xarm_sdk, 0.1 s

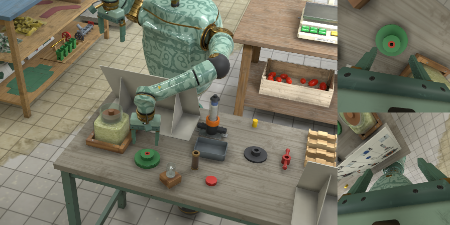R 400 -98 1173, 0 0 -100, 0 -100 0, 110. L 584 247 895, 0 -1 -100, 56 -83 1, 78. Base. Camera 1589 1124 2009, -64 -49 -59, -62 78 3
right.set_servo_cartesian([400.1, -98.4, 1172.9, -180.0, 0.1, 0.0])
right.set_gripper_position(850)
left.set_servo_cartesian([584.4, 246.5, 894.6, 179.5, 0.4, 33.8])
left.set_gripper_position(602)
base.move(0.0, 0.0, 0.0)

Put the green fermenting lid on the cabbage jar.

right.set_servo_cartesian([400.0, -98.5, 1172.9, -180.0, 0.0, 0.0])
left.set_servo_cartesian([584.7, 250.5, 885.0, 179.7, -0.2, 35.3])
